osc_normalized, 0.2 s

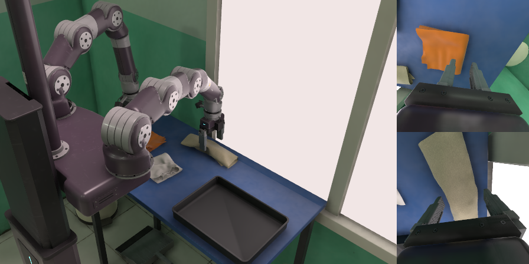R 580 -28 43, 0 -1 -100, 100 2 0, 93. L 426 263 67, 1 -6 -100, -10 99 -6, 35. Base. Camera -444 -913 1041, 60 56 -58, 69 -72 1

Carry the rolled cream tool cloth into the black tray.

[-0.005, 0.001, -0.029, -0.001, 0.001, 0.007, -0.98, 0.000, 0.000, 0.000, 0.000, 0.000, 0.000, 0.25, 0.000, 0.000, 0.000]
